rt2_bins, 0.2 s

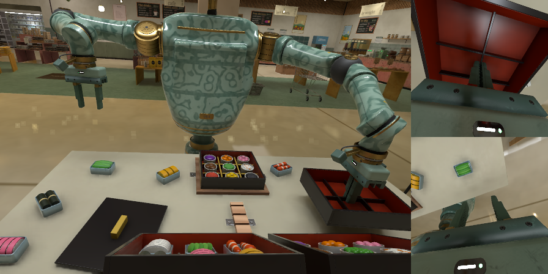R 289 -400 212, 1 0 -100, -13 -99 0, 52. L 572 366 74, 0 1 -100, -100 9 0, 3. Base. Camera 1019 -77 447, -90 8 -42, 6 100 7

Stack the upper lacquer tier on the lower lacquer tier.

0 128 128 128 128 128 128 135 108 97 139 127 127 129 255 128 128 128
